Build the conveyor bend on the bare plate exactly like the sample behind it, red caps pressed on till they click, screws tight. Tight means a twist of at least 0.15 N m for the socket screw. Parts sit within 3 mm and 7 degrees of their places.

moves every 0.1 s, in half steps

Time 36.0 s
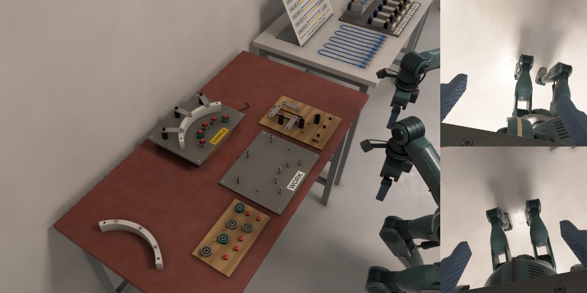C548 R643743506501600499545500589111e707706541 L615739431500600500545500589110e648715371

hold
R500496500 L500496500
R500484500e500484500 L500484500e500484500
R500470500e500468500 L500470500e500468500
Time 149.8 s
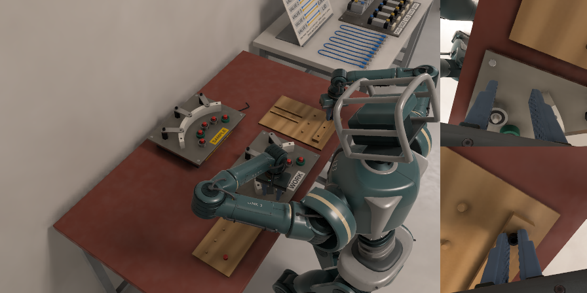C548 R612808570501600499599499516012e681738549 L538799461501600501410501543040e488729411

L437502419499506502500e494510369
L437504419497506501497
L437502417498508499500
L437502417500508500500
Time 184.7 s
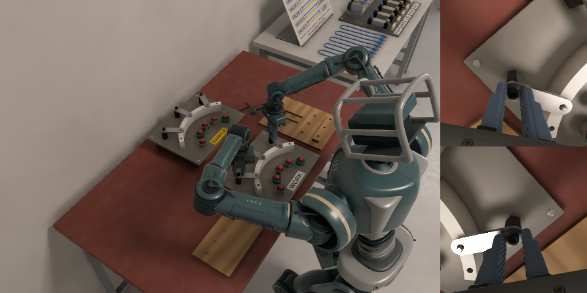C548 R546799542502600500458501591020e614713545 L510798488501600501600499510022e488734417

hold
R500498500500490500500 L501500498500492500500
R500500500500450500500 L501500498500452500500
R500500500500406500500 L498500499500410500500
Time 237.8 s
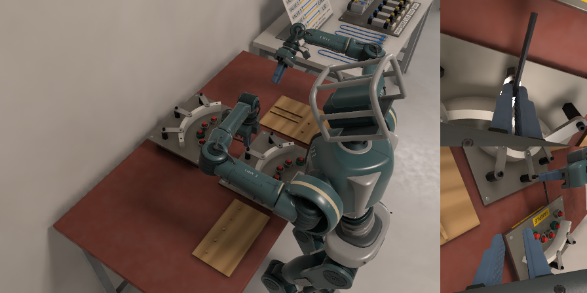C548 R549762578459571442458429443024e640734581 L519791520501600501552499585005e491732451

L501502503499568502500
L501502503500564500500
L500502500500540500500
L500502500
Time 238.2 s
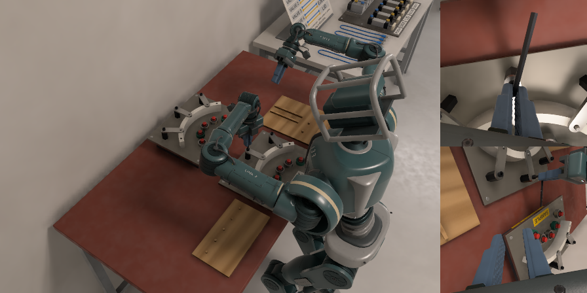C548 R549762578459571442458429443024e640734581 L519791520501600500583499556005e491733451

hold
hold
L500502500500528500500
L502502501500558500500
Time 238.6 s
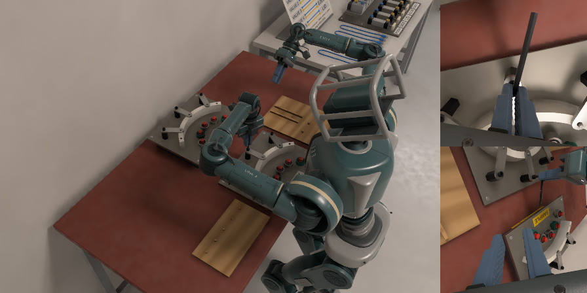C548 R549763578459571442458429443024e640734581 L519791520501600500588499547005e491734451

L502502501500568500500
L502502501500564500500
L500502500500540500500
Le502492501
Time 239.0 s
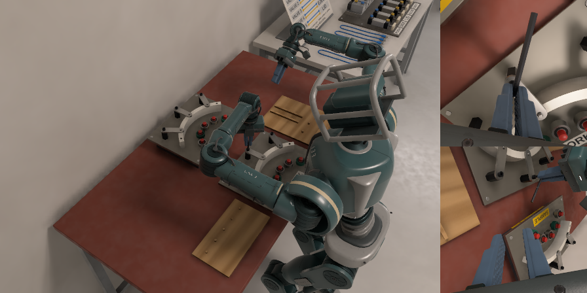C548 R549762578459571442458429443024e640734581 L520792520501600500600499507005e491735451

hold
hold
L499502502500486500500
L497500501500472500500
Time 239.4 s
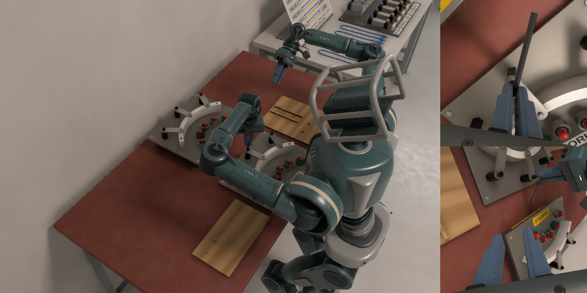C548 R549762578459571442458429443024e640734581 L520792520501600500600499510005e491734451

L498486499500468500500
L498472499502464501500
L498474499502444501500
L501486498500422500500
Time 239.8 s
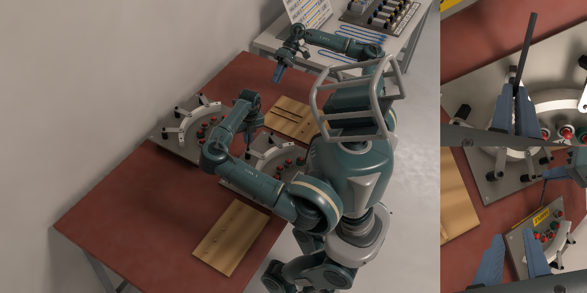C548 R549762578459571442458429443024e640734581 L520787520501600501591499541005e491731451

L499492497500412500500
R500500500 L499494497500412500500
L499494496500412500500
L499494497500412500500
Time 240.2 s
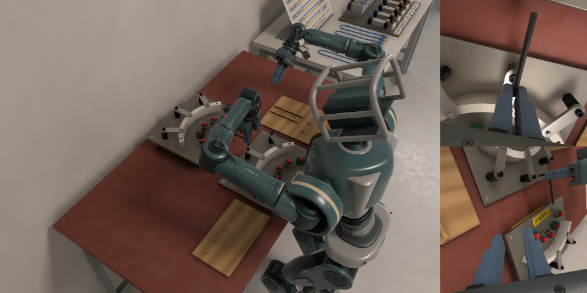C548 R549762578459571442458429443024e640734581 L519786520501600501546499589005e491729450

L499496497500412500500e501484496
L499496497500412500500
L499496497500412500500
L499494497500414500500
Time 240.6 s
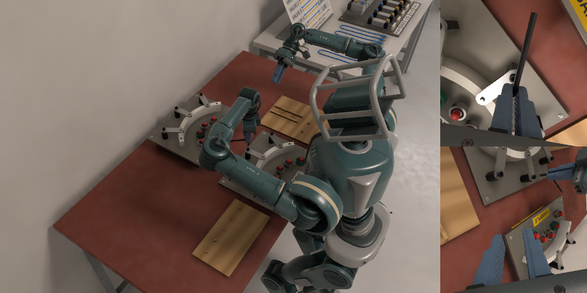C548 R549762578459571442458429443024e640734581 L519785519501600500481500598005e492725450

L501496498500428500500
L501498498500446500500e503484497
L501498498500470500500
L500498500500490500500
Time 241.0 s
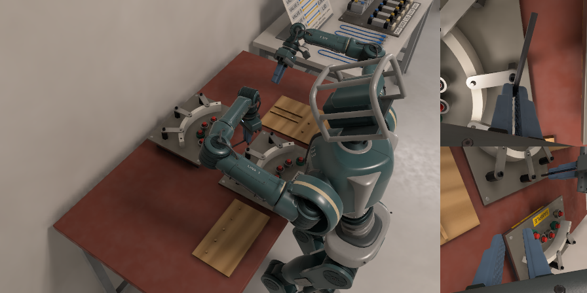C548 R549762578459571442458429443024e640734581 L519784519501600500443500582005e492723449

hold
hold
L501514498500488500500
L501526498500476500500
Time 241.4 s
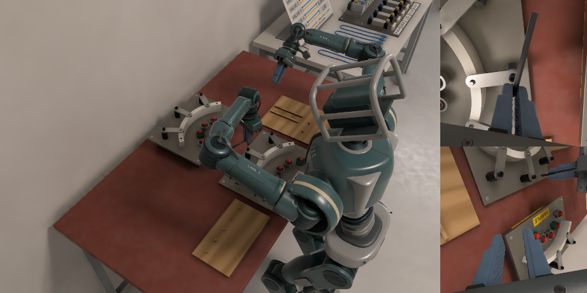C548 R549762578459571442458429443024e640734581 L519785519501600500439500579005e492723449

L500528500500476500500
L500522500502484501500
L500516500502498501500
L500510500500510500500
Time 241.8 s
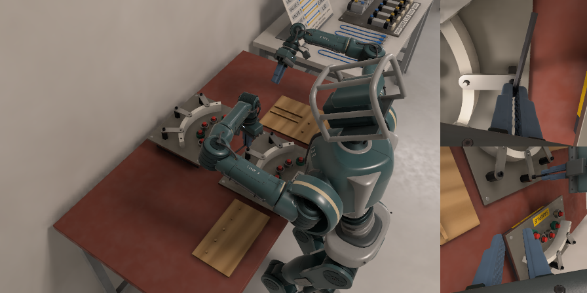C548 R549762578459571442458429443024e640734581 L519790519501600501431500572005e492725449

L500506500498516499500
L500506500498518499500
L500502500500518500500
L500500500500518500500
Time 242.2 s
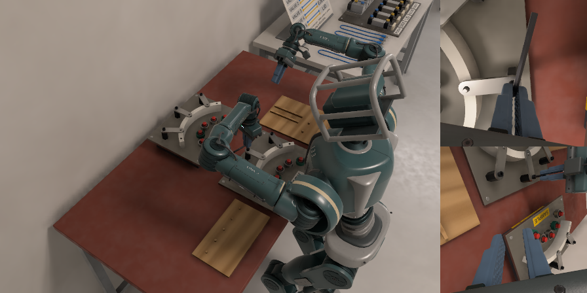C548 R549763578459571442458429443024e640734581 L519791519501600501440500580005e491726450

L500502500500524500500
L499502502500532500500
L499502502500546500500
L499502502500560500500
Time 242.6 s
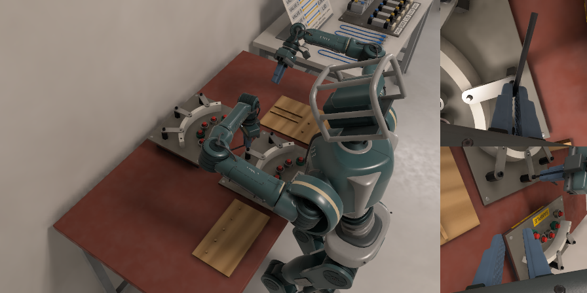C548 R549762578459571442458429443024e640734581 L519791519501600501457500590005e491727450

L499502502500564500500
L499502502500558500500
L499502502500536500500
hold
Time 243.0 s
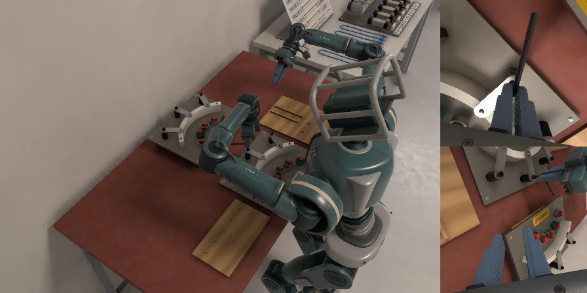C548 R549762578459571442458429443024e640734581 L519792519501600501501499600005e491729450

hold
L499502502500528500500
L501502503500558500500
L501502503500568500500
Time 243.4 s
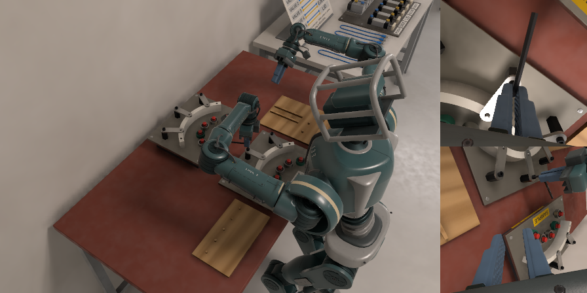C548 R549762578459571442458429443024e640734581 L519792520501600501523499597005e491730450

L501502503500564500500
L499502502500538500500
L499502502500514500500
hold
